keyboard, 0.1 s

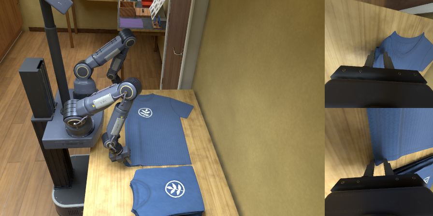R -99 1179 864, 41 91 5, 91 -41 11, 26. L -176 1181 1480, 41 91 5, 90 -41 11, 26. Base. Camera 1206, 6 65 76, 100 -9 0

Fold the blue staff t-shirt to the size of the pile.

R> a1 r1 L> a1 r1
